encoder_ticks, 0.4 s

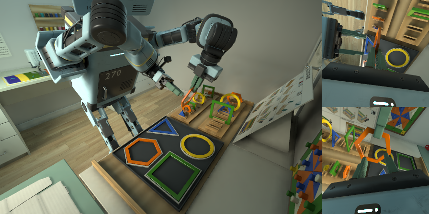R joints 143 -6 -117 122 -135 95 105, 466 40 970, 90 1 -43, 22 -86 45, 46. L joints 134 10 -101 64 124 -101 144, 528 51 1006, -35 -1 -94, 94 0 -35, 5. Torso joints 386. Base. Camera 790 -460 1253, -56 65 -51, 76 65 -1
3678,1982,713,3438,515,3126,3247,46,3567,2158,897,2776,3454,899,3691,5,386,0,0,2048

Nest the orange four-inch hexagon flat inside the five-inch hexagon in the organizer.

3683,1950,684,3405,477,3141,3261,46,3567,2159,897,2778,3453,900,3690,0,386,0,0,2048
